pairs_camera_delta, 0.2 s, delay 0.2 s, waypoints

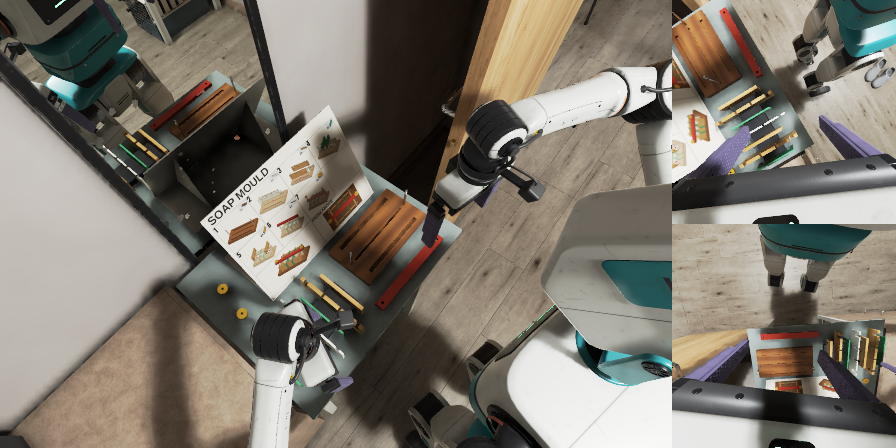R 228 -9 768, 5 46 89, -80 55 -24, 128. L -13 245 787, 25 35 90, 46 78 -43, 128. Base. Camera 1856, -5 -46 -89

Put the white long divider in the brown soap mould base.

R: position x=+0 y=+0 z=+1 | L: position x=+9 y=-24 z=+15 rotation rx=-5.5 ry=-9.0 rz=-4.9 | base forward=+0 left=+0 turn_left=+0.0
